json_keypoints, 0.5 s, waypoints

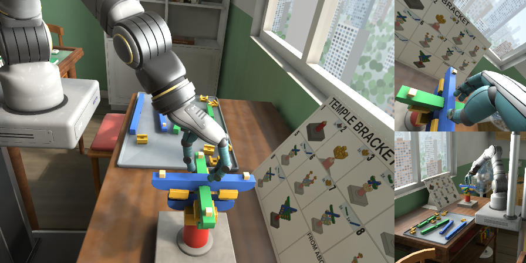R 459 -330 211, 0 -1 -100, 89 -46 1, 24, tips 12 21 104, 19 57 106, 5 58 105. Base. Camera 398 -684 493, 11 85 -51, 99 -7 10
{"arm": {"points": [459.0, -328.3, 331.4, 439.4, -319.7, 211.3, 478.3, -340.0, 211.5], "thumb": [12.1, 21.2, 104.2], "index": [19.5, 57.5, 105.6], "middle": [5.4, 58.0, 105.0]}, "base": [0.0, 0.0, 0.000]}

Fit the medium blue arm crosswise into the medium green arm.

{"arm": {"points": [455.7, -329.1, 330.0, 434.0, -331.2, 209.9, 478.6, -330.0, 210.1], "thumb": [11.4, 20.9, 104.2], "index": [18.7, 57.9, 105.5], "middle": [5.4, 58.1, 104.9]}, "base": [-0.1, 0.0, 0.000]}
